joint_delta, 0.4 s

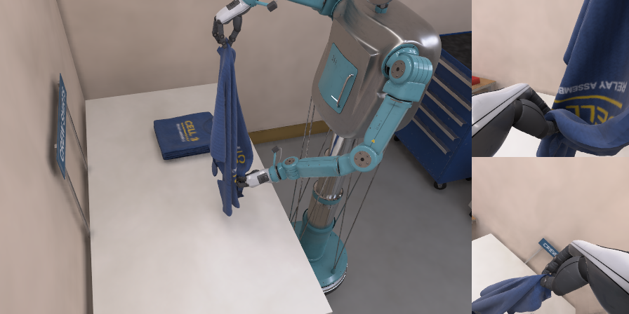R joints 107 7 -72 72 63 -95 60, 533 0 1652, 6 0 -100, 100 2 6, 0, tips 15 38 124, 21 53 126, 3 52 124. L joints 16 16 -54 62 115 25 -17, 489 84 1100, 47 -63 -61, -84 -53 -10, 0, tips 13 -34 125, 17 -49 125, 4 -50 126. Torso joints 731. Base. Camera 825 1092 2258, -21 -68 -70, -96 26 4

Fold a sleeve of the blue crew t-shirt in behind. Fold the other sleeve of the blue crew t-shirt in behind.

R478556498554479520496500t504530486i498479490m501493496 L544548516540440435545500t503478492i502513495m501506496
